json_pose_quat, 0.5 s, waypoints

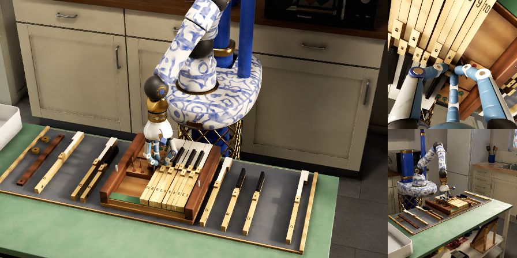R 489 -4 83, 10 4 -99, -2 -100 -5, 13, tips 0 -19 146, 9 9 144, -8 9 143. Base. Camera 1909 507 1197, -80 -23 -55, -27 96 1
{"arm": {"position": [0.489, -0.004, 0.083], "rotation": [0.023, -0.998, 0.011, -0.051], "gripper": 0.013, "thumb": [0.000, -0.019, 0.146], "index": [0.009, 0.009, 0.144], "middle": [-0.008, 0.009, 0.143]}, "base": [0.000, 0.000, 0.000]}

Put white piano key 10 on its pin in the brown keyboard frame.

{"arm": {"position": [0.489, -0.003, 0.091], "rotation": [0.023, -0.999, 0.011, -0.044], "gripper": 0.035, "thumb": [0.000, -0.030, 0.147], "index": [0.021, 0.012, 0.146], "middle": [-0.020, 0.012, 0.146]}}
